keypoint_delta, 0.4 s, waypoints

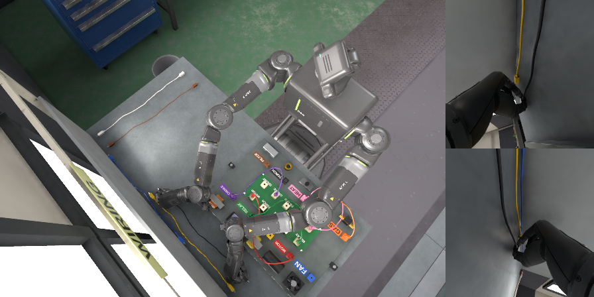R -277 1156 204, -57 61 55, -70 0 -72, 1, tips 15 34 124, 16 56 125, 6 44 70, -10 40 62, -21 40 56. L 67 1156 -129, 57 61 -54, 69 0 73, 2, tips 15 -33 124, 16 -57 126, 6 -44 70, -9 -40 62, -21 -39 56. Base. Camera 1169, -1 94 33, 100 1 0

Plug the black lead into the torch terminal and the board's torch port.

R500495499497500498503500504t502516495i503484493m500500495r500501495l500501496 L500495500497500497503500504t501493498i501508497m500500495r499499496l500499497 B500500500
